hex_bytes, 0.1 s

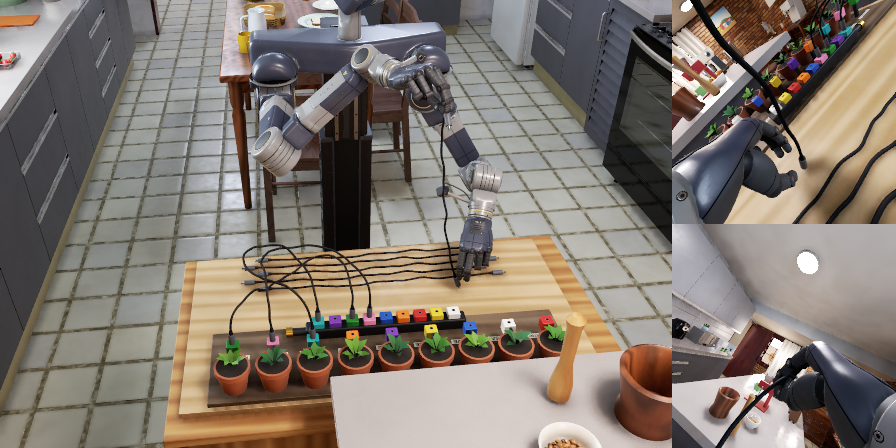R 211 587 1268, 50 57 -66, 25 -82 -52, 0, tips 16 40 124, 24 50 125, 7 57 126, -10 42 57, -22 41 52. L 302 1058 1330, -6 99 -13, 26 15 95, 26, tips 15 -26 125, 24 -67 125, 6 -67 125, -10 -40 66, -21 -39 60. Base. Camera 1125, -1 56 83, 100 2 0

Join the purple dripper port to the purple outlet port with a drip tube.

800800800800800800FFF80080080080080080080080080080080080080080080080D7FE80E80B80B7FEBA9800800800800800800800800800800800800800800800800800800
